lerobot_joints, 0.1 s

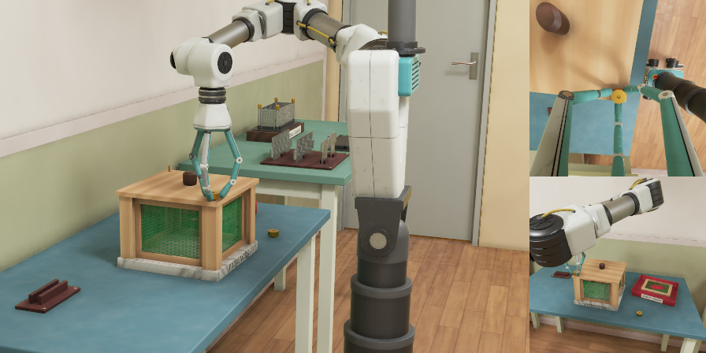R joints 116 42 -118 118 -79 73 97, 401 -113 960, 0 0 -100, -89 45 0, 26, tips 0 -18 198, 20 9 200, -15 10 199. Torso joints 355. Base. Camera -210 1549 1407, 28 -93 -22, -96 -29 2
{"j1.pos": 116.3, "j2.pos": 42.5, "j3.pos": -117.8, "j4.pos": 118.4, "j5.pos": -79.4, "j6.pos": 72.6, "j7.pos": 97.0, "grip.pos": 15, "thumb_x.pos": 0.0, "thumb_y.pos": -18.3, "thumb_z.pos": 198.5, "index_x.pos": 19.5, "index_y.pos": 8.7, "index_z.pos": 199.7, "middle_x.pos": -15.5, "middle_y.pos": 10.1, "middle_z.pos": 199.3, "t1.pos": 355.3, "forward.pos": 0.0, "left.pos": 0.0, "turn_left.pos": 0.0}

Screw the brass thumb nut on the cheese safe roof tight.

{"j1.pos": 117.2, "j2.pos": 42.9, "j3.pos": -117.2, "j4.pos": 118.6, "j5.pos": -78.5, "j6.pos": 73.5, "j7.pos": 96.8, "grip.pos": 16, "thumb_x.pos": 0.0, "thumb_y.pos": -19.7, "thumb_z.pos": 198.0, "index_x.pos": 19.6, "index_y.pos": 9.5, "index_z.pos": 199.0, "middle_x.pos": -16.1, "middle_y.pos": 10.5, "middle_z.pos": 198.6, "t1.pos": 355.3, "forward.pos": 0.0, "left.pos": 0.1, "turn_left.pos": 0.0}
